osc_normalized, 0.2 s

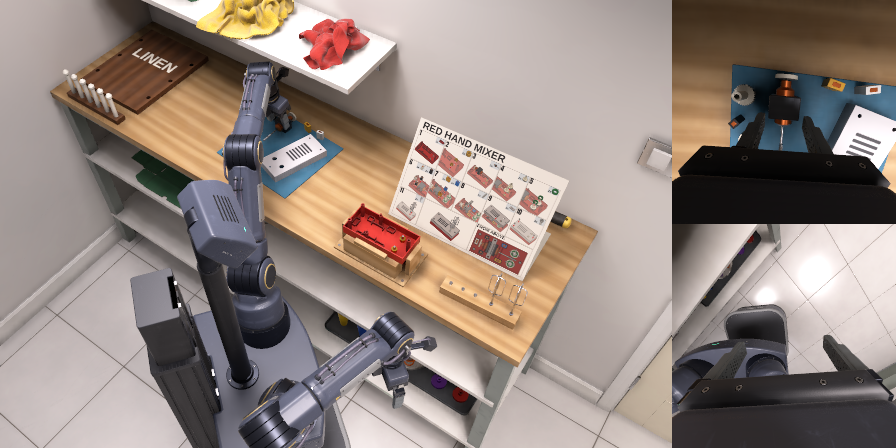R 296 -241 68, 0 0 -100, -1 -100 0, 110. L 271 705 51, 17 12 -98, 56 -83 0, 53. Base. Camera 17 -838 1484, 17 60 -79, 95 -30 -2

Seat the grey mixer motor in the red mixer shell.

[0.000, 0.000, 0.000, 0.000, 0.000, 0.000, -1.00, 0.005, 0.010, -0.070, -0.110, 0.165, 0.000, 0.04, 0.000, 0.000, 0.000]
